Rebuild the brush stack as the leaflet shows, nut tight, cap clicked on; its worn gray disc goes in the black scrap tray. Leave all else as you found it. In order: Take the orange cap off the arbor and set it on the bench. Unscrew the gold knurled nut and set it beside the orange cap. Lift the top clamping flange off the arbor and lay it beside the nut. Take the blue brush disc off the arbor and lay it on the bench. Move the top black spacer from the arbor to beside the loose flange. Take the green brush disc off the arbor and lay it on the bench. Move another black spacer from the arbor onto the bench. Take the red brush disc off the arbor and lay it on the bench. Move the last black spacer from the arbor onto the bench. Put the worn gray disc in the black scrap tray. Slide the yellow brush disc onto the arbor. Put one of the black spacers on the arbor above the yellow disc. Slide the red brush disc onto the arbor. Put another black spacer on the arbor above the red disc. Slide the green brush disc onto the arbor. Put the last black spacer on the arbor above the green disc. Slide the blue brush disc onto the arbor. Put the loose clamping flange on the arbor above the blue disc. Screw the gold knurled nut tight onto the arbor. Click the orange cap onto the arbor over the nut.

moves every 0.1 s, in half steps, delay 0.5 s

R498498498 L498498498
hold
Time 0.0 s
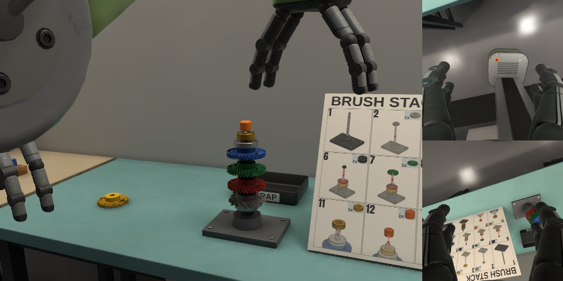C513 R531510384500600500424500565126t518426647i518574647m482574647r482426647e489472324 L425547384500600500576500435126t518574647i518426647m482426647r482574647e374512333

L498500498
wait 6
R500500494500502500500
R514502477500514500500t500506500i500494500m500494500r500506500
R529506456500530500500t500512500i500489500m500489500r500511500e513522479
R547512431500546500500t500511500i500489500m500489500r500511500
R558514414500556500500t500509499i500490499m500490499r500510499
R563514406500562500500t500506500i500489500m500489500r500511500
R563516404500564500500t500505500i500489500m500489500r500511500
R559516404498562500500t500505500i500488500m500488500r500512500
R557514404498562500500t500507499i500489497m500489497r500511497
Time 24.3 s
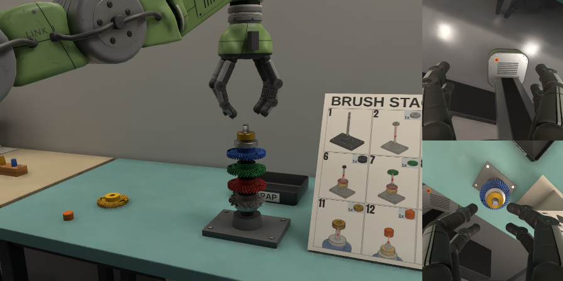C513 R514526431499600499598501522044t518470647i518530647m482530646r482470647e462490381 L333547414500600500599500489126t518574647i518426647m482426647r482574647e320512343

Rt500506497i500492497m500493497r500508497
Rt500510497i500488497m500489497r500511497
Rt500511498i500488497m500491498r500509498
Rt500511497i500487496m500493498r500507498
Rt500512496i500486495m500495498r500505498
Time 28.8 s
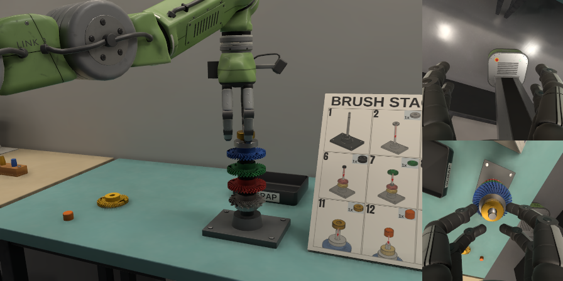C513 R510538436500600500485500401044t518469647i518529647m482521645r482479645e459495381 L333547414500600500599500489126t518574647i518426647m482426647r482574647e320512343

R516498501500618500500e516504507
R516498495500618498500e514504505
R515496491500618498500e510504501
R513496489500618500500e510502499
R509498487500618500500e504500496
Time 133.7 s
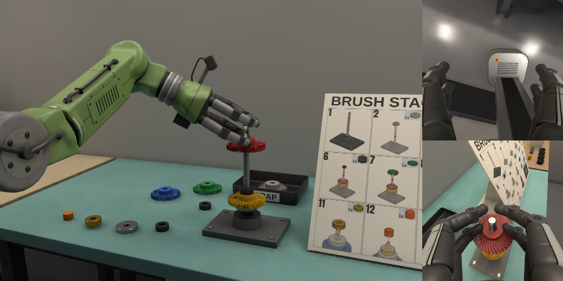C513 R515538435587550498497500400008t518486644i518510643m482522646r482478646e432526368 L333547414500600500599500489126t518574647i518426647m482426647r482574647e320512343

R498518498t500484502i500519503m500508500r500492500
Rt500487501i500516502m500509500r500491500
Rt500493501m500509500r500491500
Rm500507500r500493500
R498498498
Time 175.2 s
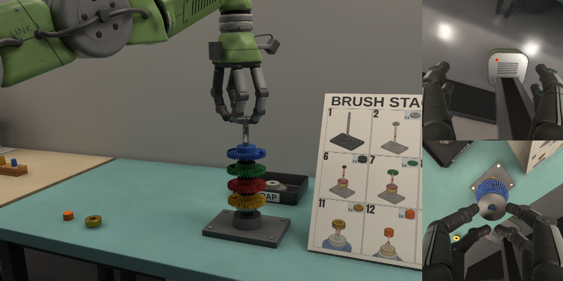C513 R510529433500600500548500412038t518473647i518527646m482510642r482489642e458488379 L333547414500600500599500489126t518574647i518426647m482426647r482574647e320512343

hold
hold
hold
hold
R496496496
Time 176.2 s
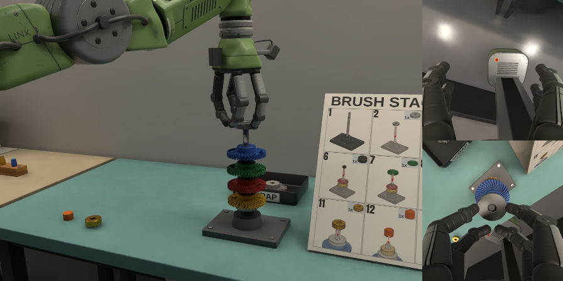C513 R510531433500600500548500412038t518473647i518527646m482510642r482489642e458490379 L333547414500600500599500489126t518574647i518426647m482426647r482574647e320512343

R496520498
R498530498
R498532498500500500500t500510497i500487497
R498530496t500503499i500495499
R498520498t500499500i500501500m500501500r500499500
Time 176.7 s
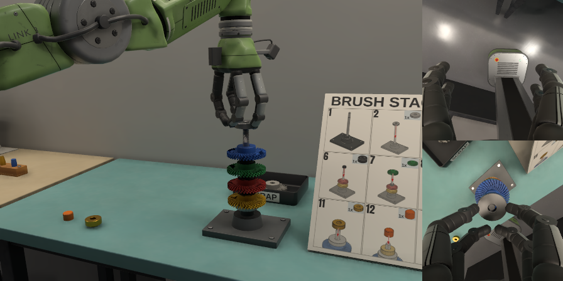C513 R510531433501600500548500412038t518473647i518527646m482510642r482489642e458490379 L333547414500600500599500489126t518574647i518426647m482426647r482574647e320512343

R498512496t500499500i500501500m500502500r500498500
R498502498t500499500i500502500m500503500r500497500
Rt500498500i500502500m500503500r500497500
Rt500495500i500506500m500509502r500491502
Rt500491500i500509500m500518504r500482504
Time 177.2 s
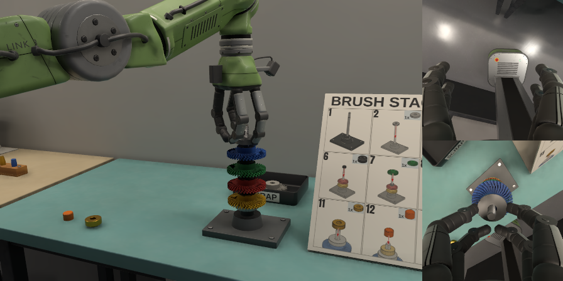C513 R510539433500600500548500412039t518472647i518527647m482510642r482489642e458495378 L333547414500600500599500489126t518574647i518426647m482426647r482574647e320512343

Rt500494500i500506500m500519504r500482504
Rt500498500i500502500m500514503r500486503
Rm500508501r500492501
hold
R498494498
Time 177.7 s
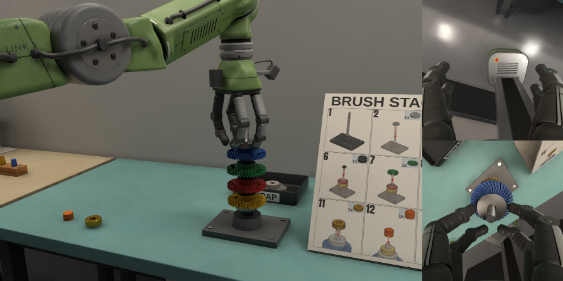C513 R510541433500600500548500412052t518466647i518534647m482520644r482479644e458496378 L333547414500600500599500489126t518574647i518426647m482426647r482574647e320512343

R498476498
R498456498m500501500
R496438498
R494432500
R474440502500498500500
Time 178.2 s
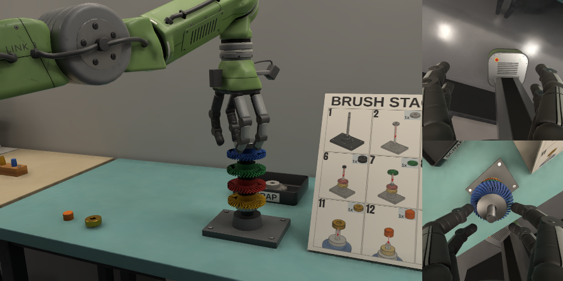C513 R510541433500600500548500412056t518464647i518536647m482535646r482465647e458496378 L333547414500600500599500489126t518574647i518426647m482426647r482574647e320512343

R448456504500494500500
R423488507500492502500
R409516512500490502500t500502500i500498500m500498500r500502500
R407538512498490500500t500505500i500495500m500495500r500505500
R409548510498490500500t500505500i500495500
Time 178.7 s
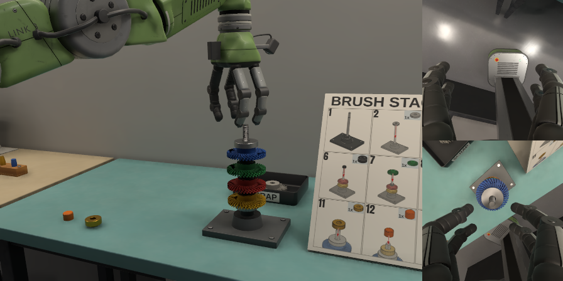C513 R509527433501600501548500412056t518464647i518536647m482536646r482465646e458488379 L333547414500600500599500489126t518574647i518426647m482426647r482574647e320512343

R413554510500490502500t500502500i500498500m500498500r500502500
R415554510500490502500t500506499i500492499m500492499r500508499
R417556510500490502500t500502500i500498500m500498500r500502500
R415556510500490502500t500506499i500492499m500492499r500508499
R415556508500492502500t500499500i500502500m500502500r500498500
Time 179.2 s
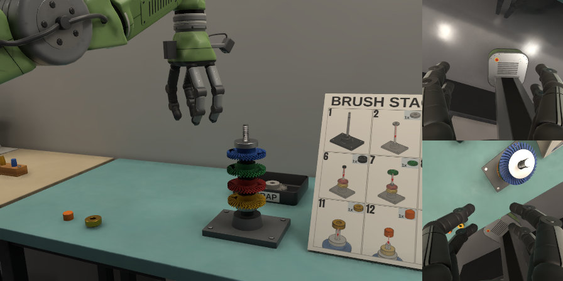C513 R487529436501600501555500416050t518467647i518533647m482533646r482467647e446490376 L333547414500600500599500489126t518574647i518426647m482426647r482574647e320512343

R415556508500492502500
R417556510500490500500m500504501
R417556510500490500500
R417554510500490500500
R419556508502490502500
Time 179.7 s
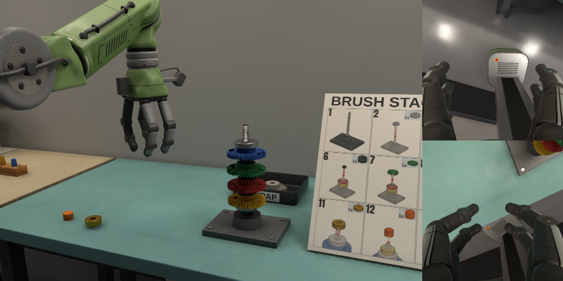C513 R462546439500600500563500422037t518473646i518526646m482526646r482474646e433504371 L333547414500600500599500489126t518574647i518426647m482426647r482574647e320512343

R427560509502492502500
R437564508502494500500
R458556505502496500500
R480548501
R494528498
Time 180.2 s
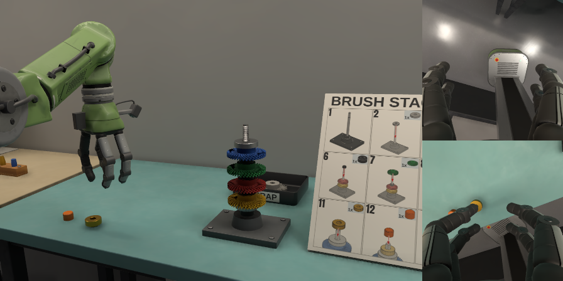C513 R441560442501600500569499428043t518471646i518530646m482530647r482471646e426513369 L333547414500600500599500489126t518574647i518426647m482426647r482574647e320512343

hold
R500498498
hold
hold
hold
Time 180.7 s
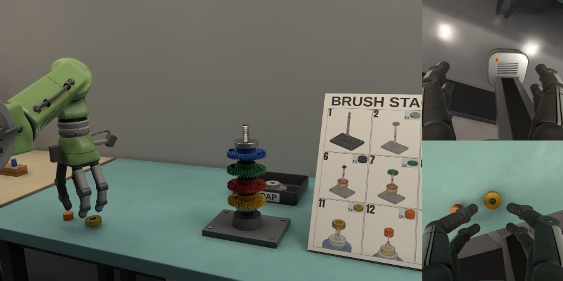C513 R429576444500600500572500431043t518471646i518530646m482530647r482471646e422521368 L333547414500600500599500489126t518574647i518426647m482426647r482574647e320512343

hold
R502500500
hold
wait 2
R500516498
R500532498t500502500i500498500m500497499r500502500
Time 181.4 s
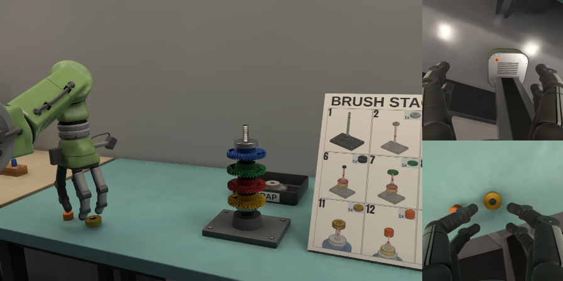C513 R429576444500600501572500431043t518471646i518530646m482530647r482471646e422522367 L333547414500600500599500489126t518574647i518426647m482426647r482574647e320512343

R500536498t500508500i500492500m500491499r500508500
R500530498t500506500i500495500m500494500r500505500
R500518498t500506498i500491498m500491498r500509498
Rt500501500i500499500m500500501r500501500
Rt500499501i500501501m500496501r500503501
Rt500498501r500502501
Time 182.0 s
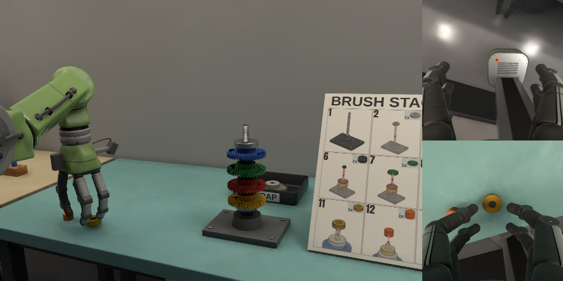C513 R430581444500600500572500431041t518472646i518529646m482529646r482472646e422524367 L333547414500600500599500489126t518574647i518426647m482426647r482574647e320512343

Rm500496500r500503501
Rt500508498i500489497m500490497r500509497
Rt500517494i500477491m500479491r500520492
Rt500501500i500499500m500499500r500500501
R500492498t500508497i500488496m500494498r500506498
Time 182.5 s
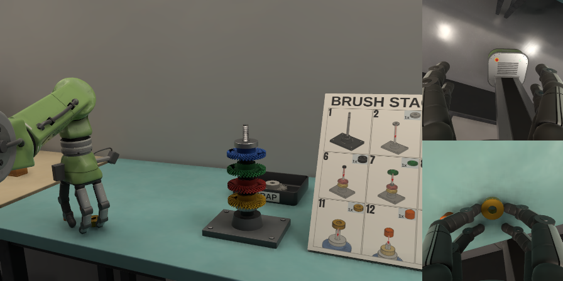C513 R430584444500600500572500431031t518477646i518524646m482522647r482478646e422525367 L333547414500600500599500489126t518574647i518426647m482426647r482574647e320512343

R500470498t500516494i500476491m500487494r500514494
R506450496500498500500t500522491i500468485m500477487r500524487
R524434494
R545430491500496500500t500523490i500468485m500481489
R563432488500494500500t500522491i500469486m500482490r500518490
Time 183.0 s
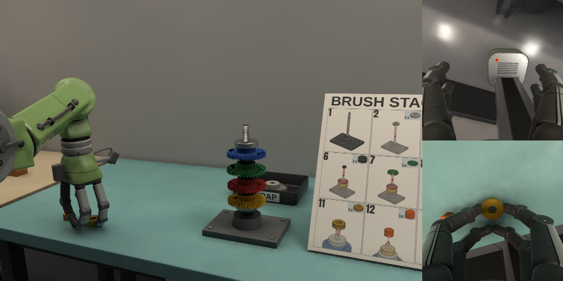C513 R430584444500600500572500431029t518478646i518522646m482509643r482489644e422524367 L333547414500600500599500489126t518574647i518426647m482426647r482574647e320512343

R575438487498494500500i500470487m500483491r500518491
R581440486498494500500
R583438486498494500500t500520492i500471488m500484492r500516492
R581438486498494500500t500519492i500472488m500485492r500515492
R581438486500494500500t500518493i500474489m500486493r500513493
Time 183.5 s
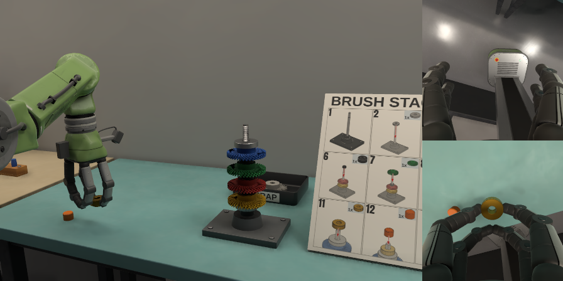C513 R435571443500600501573501432026t518479646i518521646m482505642r482494642e423520367 L333547414500600500599500489126t518574647i518426647m482426647r482574647e320512343

R581440486500494498500t500517494i500475490m500487494r500512494
R581438486500494498500m500488494
R579438485500494500500t500516494i500476490r500511494
R579440485500494500500i500477491m500489495r500510495
R579440485500494498500t501515495i500478492m500490496r500509496
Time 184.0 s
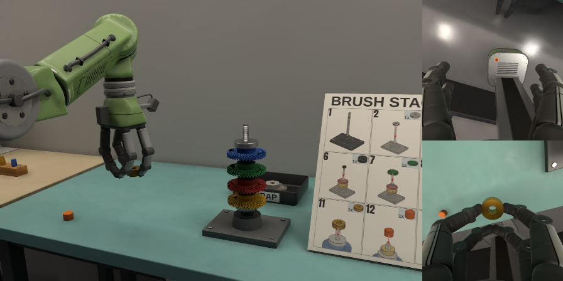C513 R459553439499600500578501437026t518479646i518521646m482505642r482494642e432507370 L333547414500600500599500489126t518574647i518426647m482426647r482574647e320512343

R581440486500492498500i500479493m500491496
R583444486500492498500t500514495i500480493r500508496
R587452484500494498500t500513496i500481494m500493497r500507497
R589466484500494498500t500511496i500483494m500495497r500505497
R583482486500494498500t500510497i500484495m500496498r500504498
